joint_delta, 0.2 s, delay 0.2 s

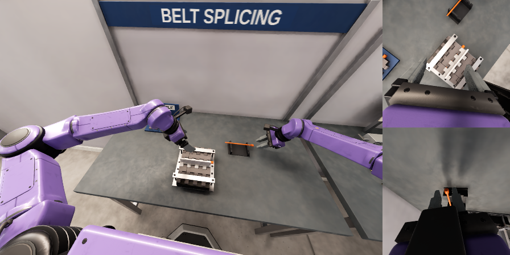R joints 108 53 48 82 113 55 -100, 599 -303 912, 21 37 -90, -97 -2 -23, 28. L joints 93 55 93 123 68 77 -12, 463 81 1045, 24 -41 -88, -86 -51 0, 92. Torso joints 779. Base. Camera 129 12 1495, 67 10 -73, 15 -99 0

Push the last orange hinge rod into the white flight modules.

R492494502495502492503500 B500500500
